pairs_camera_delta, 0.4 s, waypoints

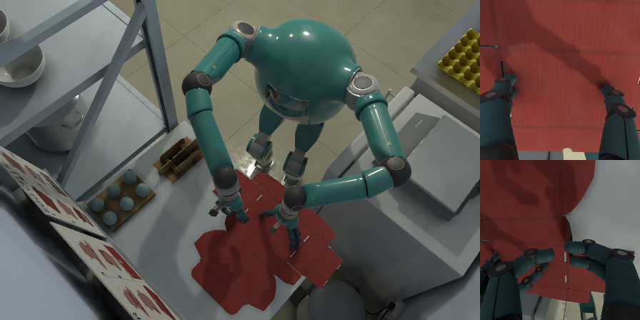R -18 187 1376, 11 58 80, -72 -51 47, 16, tips 0 -16 128, 12 14 127, -12 21 127. L 131 240 1407, -14 54 83, -72 -63 29, 126, tips 0 75 145, 12 -74 147, -12 -77 145. Base. Camera 1376, 4 -45 -89

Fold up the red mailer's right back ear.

R: position x=+29 y=+32 z=+3 rotation rx=-3.4 ry=+3.3 rz=-1.9 grip=+2 thumb thumb_x=+0 thumb_y=-3 thumb_z=+2 index index_x=+0 index_y=+5 index_z=+4 middle middle_x=+0 middle_y=-2 middle_z=+4 | L: position x=-1 y=+2 z=+7 rotation rx=+0.4 ry=+0.3 rz=+0.3 grip=-7 thumb thumb_x=+0 thumb_y=+0 thumb_z=+1 index index_x=+0 index_y=+0 index_z=+0 middle middle_x=+0 middle_y=+17 middle_z=+6 | base forward=+0 left=+0 turn_left=+0.0
